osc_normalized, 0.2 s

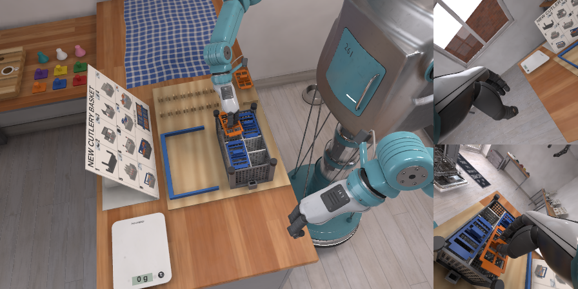R 470 -81 155, 0 1 -100, 14 99 1, 6, tips 15 34 125, 22 55 126, 4 57 125. L 480 390 393, 0 0 -100, -100 1 0, 40, tips 15 -19 124, 21 -74 125, 4 -74 125. Base. Camera 706 564 1027, -15 -54 -83, -94 34 -5

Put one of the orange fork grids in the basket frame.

[-0.001, -0.002, -0.004, 0.000, 0.000, 0.000, 1.00, 0.000, 0.000, 0.000, 0.000, 0.000, 0.000, 0.000, 0.000, 0.000, 0.000, 0.000, 0.000, 0.000, 0.000, 0.000, 0.17, 0.000, 0.000, 0.000, 0.000, 0.000, 0.000, 0.000, 0.000, 0.000, 0.000, 0.000, 0.000]
